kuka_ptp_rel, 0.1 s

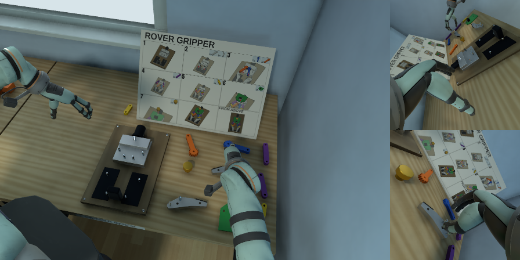R joints 42 60 -40 102 65 -45 15, 573 -228 69, 32 1 -95, 72 65 25, 36, tips 13 16 104, 18 64 105, 3 66 105. L joints 22 54 -4 136 101 -103 35, 381 214 139, 0 0 -100, -66 75 0, 81, tips 13 10 103, 18 -89 104, 3 -90 105. Torso joints 244. Base. Camera 132 -392 785, 52 35 -78, 60 -80 4

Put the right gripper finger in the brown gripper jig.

R: GRIP(36.3)
R: SET_thumb({thumb_x -0.5, thumb_y -9.1, thumb_z 1.4})
R: SET_index({index_x 0.0, index_y 5.4, index_z 1.3})
